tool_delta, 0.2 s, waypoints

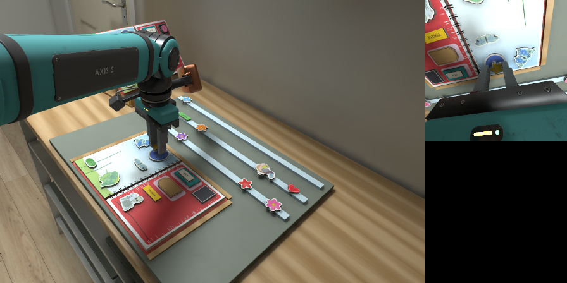R -98 431 566, 0 100 0, -67 0 74, 28. Camera 492, 5 59 81, 100 -9 0

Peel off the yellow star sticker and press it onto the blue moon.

R500499500500500500473
